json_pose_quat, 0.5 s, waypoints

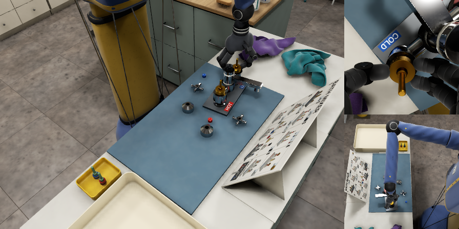R 596 111 92, 0 0 -100, -45 -89 0, 31, tips 0 -28 159, 15 26 160, -15 25 160. Camera 1189 -670 885, -54 39 -74, 64 76 -7
{"arm": {"position": [0.596, 0.111, 0.092], "rotation": [0.001, 0.972, -0.234, 0.001], "gripper": 0.031, "thumb": [0.000, -0.028, 0.159], "index": [0.015, 0.026, 0.160], "middle": [-0.015, 0.025, 0.160]}}

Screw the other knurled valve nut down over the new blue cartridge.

{"arm": {"position": [0.596, 0.110, 0.092], "rotation": [0.000, 0.907, -0.421, -0.001], "gripper": 0.014, "thumb": [0.000, -0.019, 0.155], "index": [0.015, 0.020, 0.157], "middle": [-0.015, 0.020, 0.157]}}
